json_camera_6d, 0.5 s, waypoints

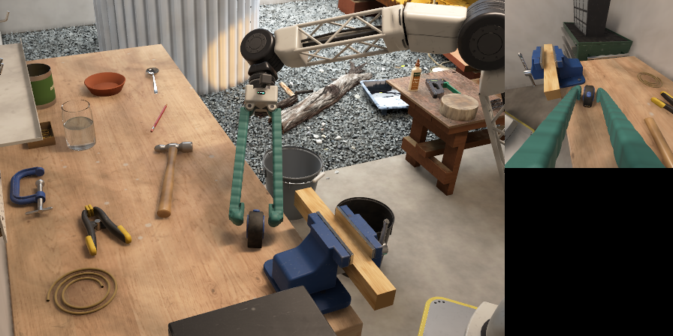R 8 103 1322, -5 94 -34, -100 -4 3, 54. Camera 1749, 2 -83 -55
{"arm": {"position": [0.008, 0.103, 1.322], "rotation": [-0.011, -0.338, -0.941, -0.999, -0.039, 0.025], "gripper": 0.054}}

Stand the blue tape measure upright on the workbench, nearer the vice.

{"arm": {"position": [0.012, 0.012, 1.316], "rotation": [-0.011, -0.338, -0.941, -0.999, -0.039, 0.025], "gripper": 0.054}}
